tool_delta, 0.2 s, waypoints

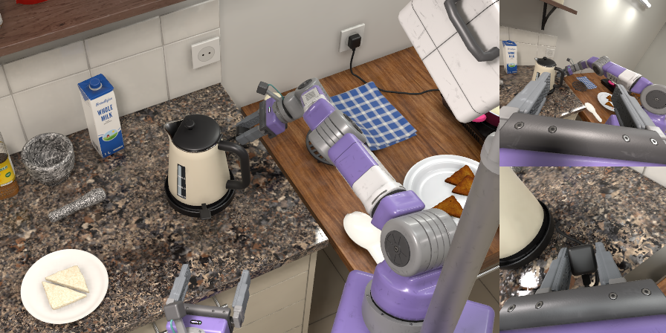R -17 1491 1381, -79 62 0, 1 0 100, 39. L -57 1102 690, 21 7 97, 97 -14 -20, 94. Camera 1544, 0 76 65, 100 0 0

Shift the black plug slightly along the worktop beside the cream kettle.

R498494499502500499461 L500500500
